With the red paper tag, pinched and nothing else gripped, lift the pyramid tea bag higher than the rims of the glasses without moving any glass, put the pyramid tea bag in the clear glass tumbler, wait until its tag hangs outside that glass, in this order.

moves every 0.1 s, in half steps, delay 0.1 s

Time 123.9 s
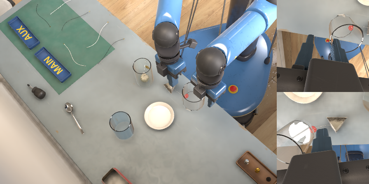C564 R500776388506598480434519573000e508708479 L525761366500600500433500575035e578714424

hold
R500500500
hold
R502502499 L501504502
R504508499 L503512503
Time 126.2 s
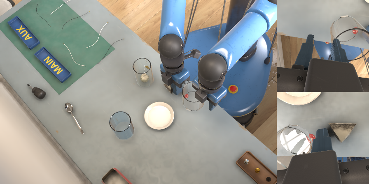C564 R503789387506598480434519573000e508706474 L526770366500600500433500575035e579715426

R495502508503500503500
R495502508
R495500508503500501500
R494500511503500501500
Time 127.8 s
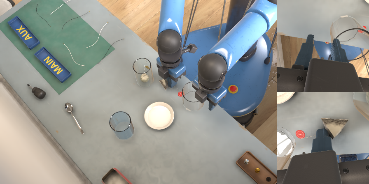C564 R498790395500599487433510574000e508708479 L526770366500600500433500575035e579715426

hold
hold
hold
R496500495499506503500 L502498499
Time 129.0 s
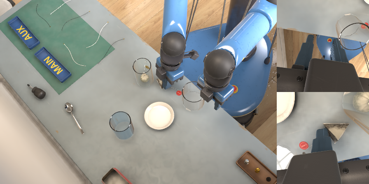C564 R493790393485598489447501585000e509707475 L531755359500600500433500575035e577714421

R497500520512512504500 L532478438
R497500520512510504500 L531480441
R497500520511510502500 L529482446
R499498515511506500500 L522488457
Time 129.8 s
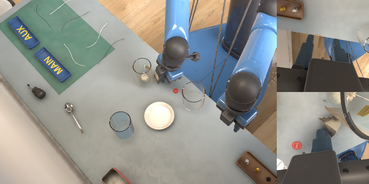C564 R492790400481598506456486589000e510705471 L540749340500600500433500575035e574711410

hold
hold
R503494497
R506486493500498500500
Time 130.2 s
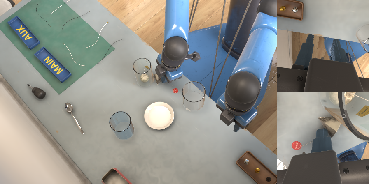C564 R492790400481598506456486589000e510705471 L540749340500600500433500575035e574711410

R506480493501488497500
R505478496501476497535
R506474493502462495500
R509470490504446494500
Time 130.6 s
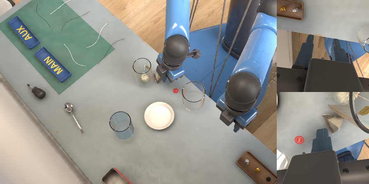C564 R493785398482598504445486582000e510706473 L540749340500600500433500575035e574711410

R511472485505420492500
R515478484506398489500
R517486478508390488500
R520492475508388488500
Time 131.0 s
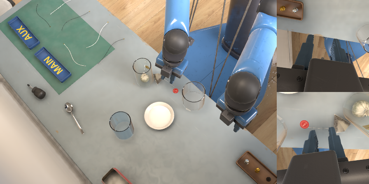C564 R496780395488599499406489531035e510706473 L540749340500600500433500575035e574711410

R522498472508388488500
R519500476506394489500
R515500484505420490500
R509500490504448494500
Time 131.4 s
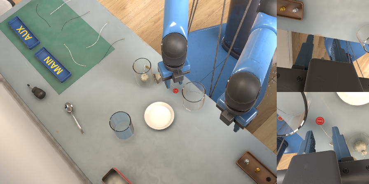C564 R500779390498600499412498453035e509703467 L540749340500600500433500575035e574711410

R504500494501472497500
hold
hold
R500524500500500500493
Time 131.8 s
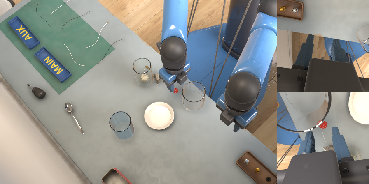C564 R501779388500600500421500438035e509702466 L540749340500600500433500575035e574711410

R499546498
R499546498
R501536497
R501524502
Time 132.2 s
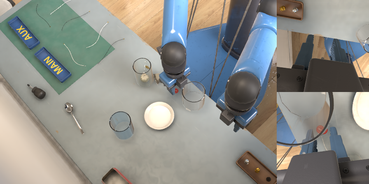C564 R501788388500600500421500438028e508699461 L540749340500600500433500575035e574711410

R501512502
R501508502
R500506500
R500504500
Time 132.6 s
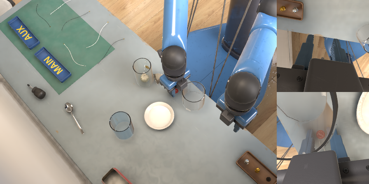C564 R501791388500600500421500438028e508698460 L540749340500600500433500575035e574711410

hold
L499500498
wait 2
R500502500
R500500500500500500494
hold
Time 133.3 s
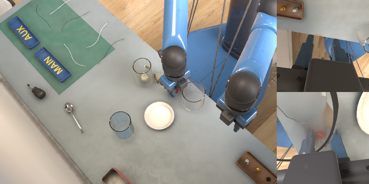C564 R501791388500600500421500438028e508698460 L540749340500600500433500575035e574711410

hold
hold
hold
hold
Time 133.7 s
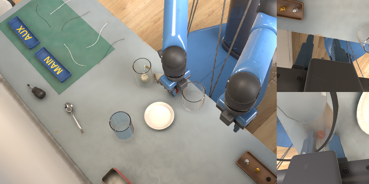C564 R501791388500600500421500438022e508698460 L540749340500600500433500575035e574711410

R500500500500500500497
hold
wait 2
R500498500
R500494500
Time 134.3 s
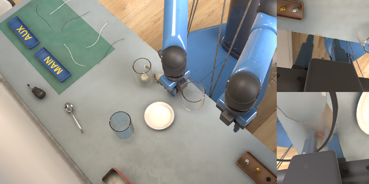C564 R501791388500600500421500438020e508698460 L540749340500600500433500575035e574711410

R499482503
R492468507
R477450519
R465432533
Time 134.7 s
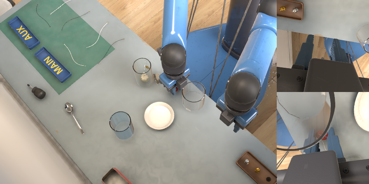C564 R500786389500600500421500438020e508702466 L540749340500600500433500575035e574711410

R456424542
R453424544
R462424534
R474426523
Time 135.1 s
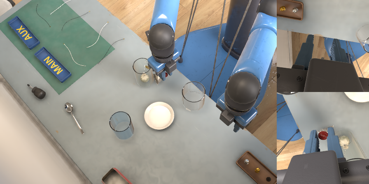C564 R491769398500600499421500438020e506707477 L540749340500600500433500575035e574711410

R485442512
R495462504
R498478501
R500486500
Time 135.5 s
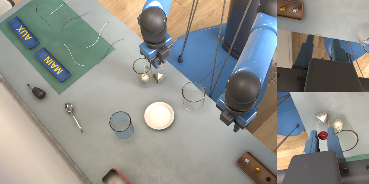C564 R488758400500600500421500438020e505708478 L540749340500600500433500575035e574711410

R500488500
R500490500
hold
R500498500
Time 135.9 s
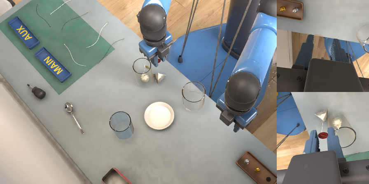C564 R488756400500600500421500438020e505708478 L540749340500600500433500575035e574711410

hold
hold
R500500500500500500497
R500500500500500500496
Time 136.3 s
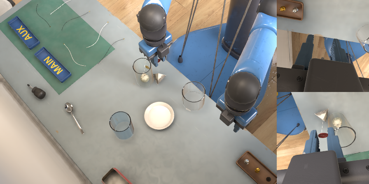C564 R488756400500600500421500438020e505708477 L540749340500600500433500575035e574711410

R500500500500500500508
hold
R500498500
R500490500
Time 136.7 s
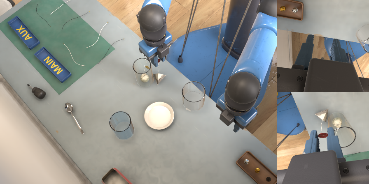C564 R488756400500600500421500438019e505708477 L540749340500600500433500575035e574711410

R500480500496500501500
R500464500492500501500
R501448502488500502500
R501428502484500504500
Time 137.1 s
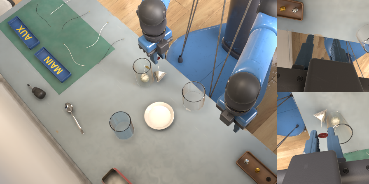C564 R488748400499600494421495438019e506708479 L540749340500600500433500575035e574711410

R502416499481500505500
R507410495478500504500
R517412487477500502500
R535430467483500500500
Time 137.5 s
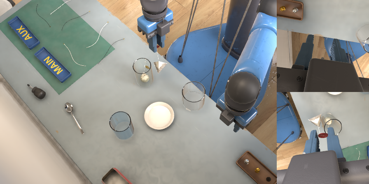C564 R490729399496597478422483440019e507709481 L540749340500600500433500575035e574711410

R553454450491500499500
R566478438500500496500
R570492437509500495500
R567498440511498496500
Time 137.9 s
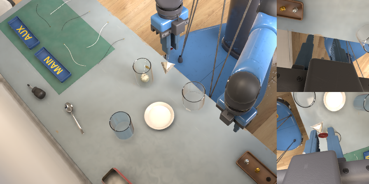C564 R503723387498597477421484441019e510704470 L540749340500600500433500575035e574711410

R560500445511498496500
R549500455509500496500
R539498468507500497500
R526498479506500498500
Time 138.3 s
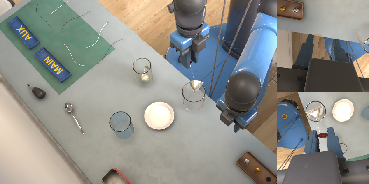C564 R514723376500599485421491439019e513697458 L540749340500600500433500575035e574711410

R517498487504500499500
R506498493
hold
hold
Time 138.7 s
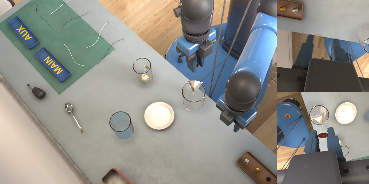C564 R516723375501599487421493439019e514695456 L540749340500600500433500575035e574711410

hold
hold
hold
hold
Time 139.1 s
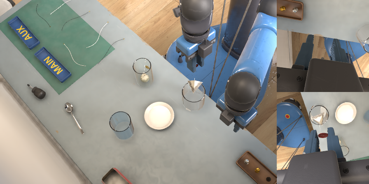C564 R516723375501599487421493439019e514695456 L540749340500600500433500575035e574711410

hold
R500506500504500500500
R500512500511500500500
R500524500513500501500
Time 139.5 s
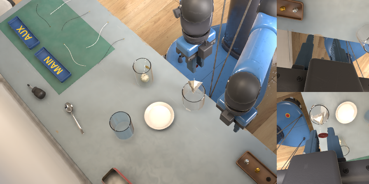C564 R516724375501600491421495439019e514694455 L540749340500600500433500575035e574711410

R500536500515500501500
R503548501513500499500
R500556500506500500500
R501564502503500501500
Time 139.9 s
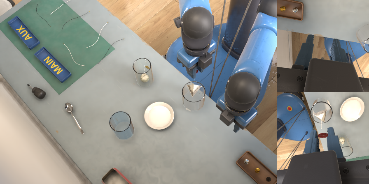C564 R516734374500600500421500439019e514693453 L540749340500600500433500575035e574711410

R501564502
R501564502
R498564505
R488556520
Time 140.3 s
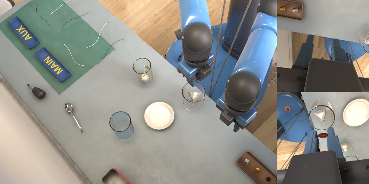C564 R516749375500600500421500439019e514694455 L540749340500600500433500575035e574711410

R479544534
R472530545
R470524550
R470532546
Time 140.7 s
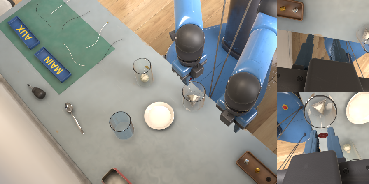C564 R510757384500600500421500439019e512701464 L540749340500600500433500575035e574711410

R476544537
R484556525
R488560513
R495556504
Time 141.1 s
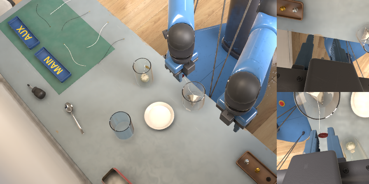C564 R506768390500600500421500439019e511704469 L540749340500600500433500575035e574711410

R502548499
R504534499
R502520499
R500508500
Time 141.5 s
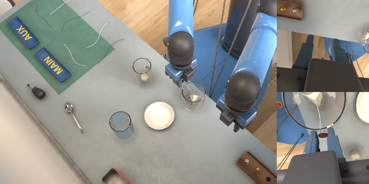C564 R506776390500600500421500439019e511703468 L540749340500600500433500575035e574711410

R500502500
hold
hold
R501500502500500500523
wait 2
R500498500
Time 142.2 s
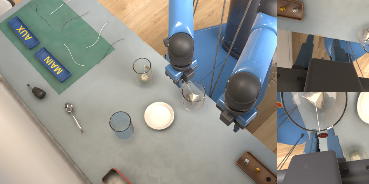C564 R506777390500600500421500439025e511703468 L540749340500600500433500575035e574711410

hold
hold
R498498501
R493490509
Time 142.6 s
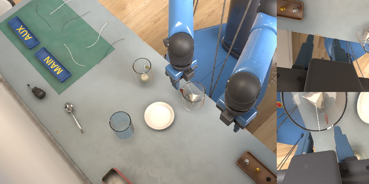C564 R506777390500600500421500439042e511703468 L540749340500600500433500575035e574711410

R487478518
R481458524
R478440528
R483428522
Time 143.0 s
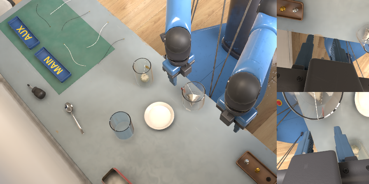C564 R503770394500600500421500439042e510706474 L540749340500600500433500575035e574711410

R489424515
R493422509
R495428508
R494446507
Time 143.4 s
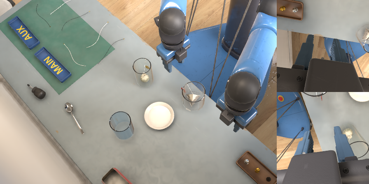C564 R501753397500600499421500439042e509707476 L540749340500600500433500575035e574711410

R495466504
R499484503
hold
hold
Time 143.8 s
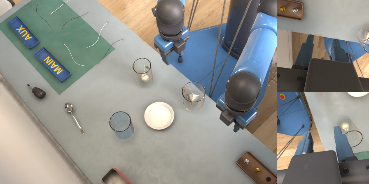C564 R500747398500600500421500439042e509707475 L540749340500600500433500575035e574711410

hold
hold
hold
hold
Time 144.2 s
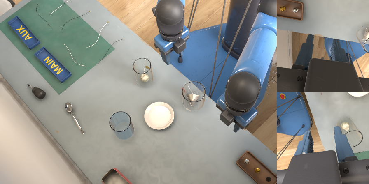C564 R500747398500600500421500439042e509707475 L540749340500600500433500575035e574711410

hold
hold
hold
hold
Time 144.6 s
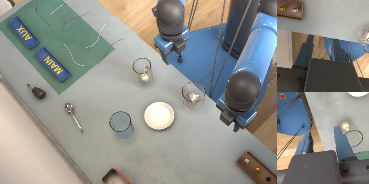C564 R500747398500600500421500439042e509707475 L540749340500600500433500575035e574711410

hold
hold
hold
hold
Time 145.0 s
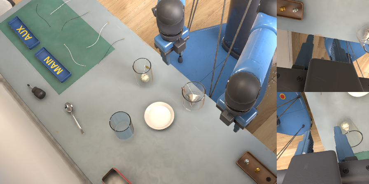C564 R500747398500600500421500439042e509707475 L540749340500600500433500575035e574711410

hold
hold
hold
hold
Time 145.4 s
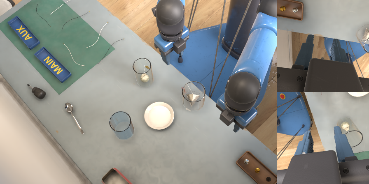C564 R500747398500600500421500439042e509707475 L540749340500600500433500575035e574711410

hold
hold
hold
hold
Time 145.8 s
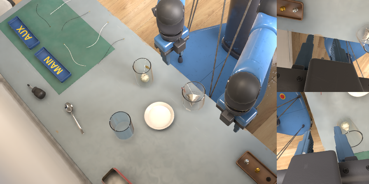C564 R500747398500600500421500439042e509707475 L540749340500600500433500575035e574711410

hold
hold
hold
hold
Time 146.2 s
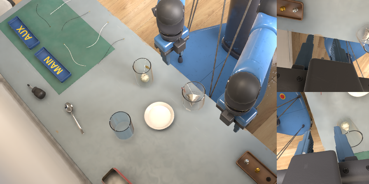C564 R500747398500600500421500439042e509707475 L540749340500600500433500575035e574711410

done
